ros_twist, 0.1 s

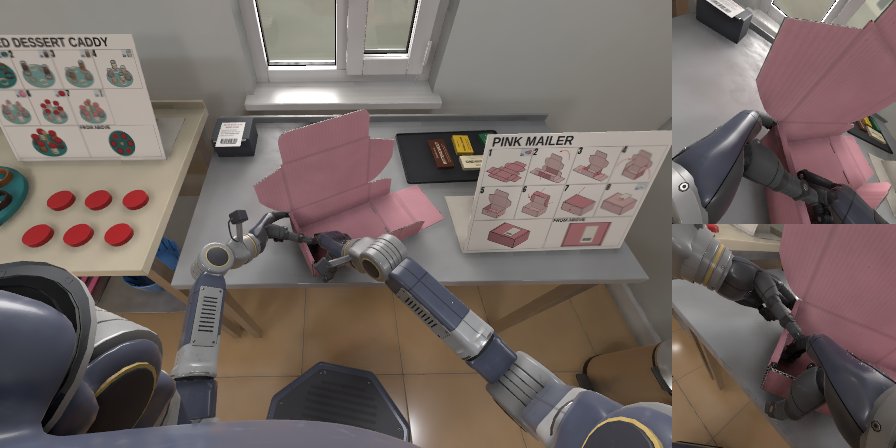R 397 108 779, -16 30 -94, 83 56 4, 69, tips 15 5 124, 23 88 125, 7 90 125, -9 40 66, -21 39 60. L 468 170 821, 35 -85 -40, -85 -46 25, 96, tips 28 14 122, 24 -108 124, 6 -106 126, -10 -40 66, -22 -39 60. Base. Head 10 57. Camera 99 12 1429, 54 10 -83, 18 -98 0

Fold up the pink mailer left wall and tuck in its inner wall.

right_twist: {linear: {x: -0.004, y: 0.001, z: 0.002}, angular: {x: 0.00, y: 0.00, z: 0.00}}
right_gripper: {position: 0.072}
right_thumb: {thumb_x: 0.000, thumb_y: 0.000, thumb_z: 0.000}
right_index: {index_x: 0.000, index_y: 0.000, index_z: 0.000}
right_middle: {middle_x: 0.000, middle_y: 0.000, middle_z: 0.000}
right_ring: {ring_x: 0.000, ring_y: 0.000, ring_z: 0.000}
right_little: {little_x: 0.000, little_y: 0.000, little_z: 0.000}
left_twist: {linear: {x: -0.005, y: -0.003, z: -0.006}, angular: {x: 0.04, y: -0.04, z: 0.00}}
left_gripper: {position: 0.096}
left_thumb: {thumb_x: -0.010, thumb_y: -0.008, thumb_z: 0.004}
left_index: {index_x: 0.000, index_y: 0.000, index_z: 0.000}
left_middle: {middle_x: 0.000, middle_y: 0.000, middle_z: 0.000}
left_ring: {ring_x: 0.000, ring_y: 0.000, ring_z: 0.000}
left_little: {little_x: 0.000, little_y: 0.000, little_z: 0.000}
cmd_vel: {linear: {x: 0.000, y: 0.000}, angular: {z: 0.00}}
head: {pan: 0.00, tilt: 0.00}
